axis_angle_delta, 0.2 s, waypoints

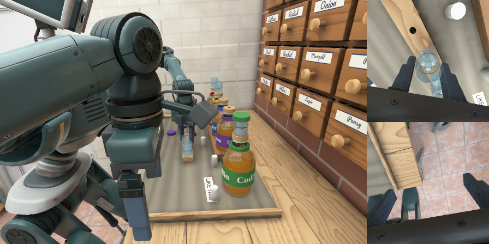R 310 -318 234, 0 0 -100, 0 -100 0, 110. L 366 160 80, 1 0 -100, 77 -64 0, 40. Base. Camera 371 -546 443, -2 93 -38, 100 0 -5

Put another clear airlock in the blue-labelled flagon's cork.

right position: 0.0 0.0 0.0
left position: 0.0 0.0 0.0; rotation: -0.53 0.85 -0.03 0.5; gripper: 3.5
base: 0.0 0.0 0.0
